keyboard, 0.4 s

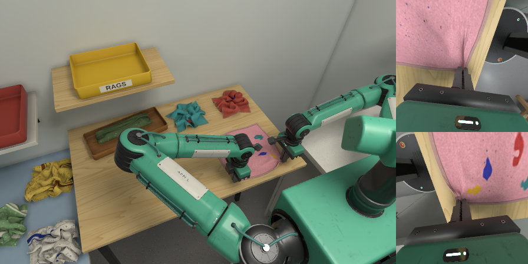R 374 907 665, 0 100 1, -39 -1 92, 3. L 154 907 564, 0 100 1, 39 1 -92, 3. Base. Camera 921, 0 74 67, 100 -1 0

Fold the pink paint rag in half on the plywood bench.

R> z2 L> a1 r1 w2 z2
